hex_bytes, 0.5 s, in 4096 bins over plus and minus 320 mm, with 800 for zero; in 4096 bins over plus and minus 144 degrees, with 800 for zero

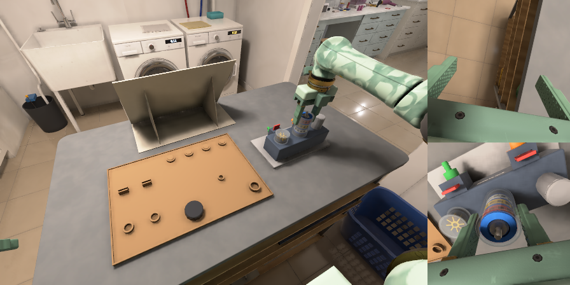R 306 391 517, -2 100 -1, 96 2 26, 51. L -493 447 117, -18 91 38, 91 0 42, 110. Base. Head -25 44. Camera 526, 0 70 72, 100 0 0

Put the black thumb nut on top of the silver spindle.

7FE7FD7BF800800800633800800800800800800000800800800800800
